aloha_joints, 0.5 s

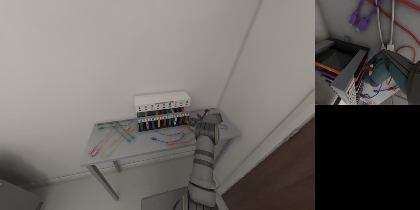R joints 27 58 -26 66 74 86 59, 562 -202 916, 61 79 -1, -4 2 -100, 2, tips 12 29 90, 15 49 93, 5 37 53. Torso joints 516. Base. Camera 24 140 1504, 79 -17 -59, -21 -98 0
[0.475, 1.016, -0.449, 1.159, 1.293, 1.496, 1.031, 0.02, 0.012, 0.029, 0.090, 0.015, 0.049, 0.093, 0.005, 0.037, 0.053, 0.516, 0.000, 0.000, 0.000]

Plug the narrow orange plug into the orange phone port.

[0.425, 0.940, -0.480, 1.314, 1.356, 1.411, 0.996, 0.01, 0.019, 0.051, 0.076, 0.021, 0.026, 0.073, 0.005, 0.038, 0.053, 0.516, 0.000, 0.000, 0.000]
